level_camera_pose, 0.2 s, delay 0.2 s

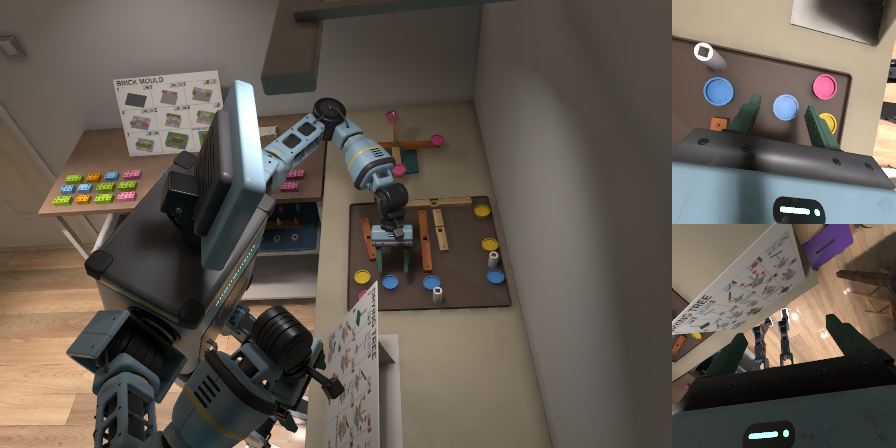R -163 871 367, 0 100 0, -40 0 -92, 110. L 14 1189 859, -5 87 -49, -100 -1 8, 62. Base. Camera 1274, -9 75 66, 99 12 0
R459718342500600500460500408110 L504797465495587451400499508062 B500500500

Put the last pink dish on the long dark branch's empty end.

L489799454482587454406499535062
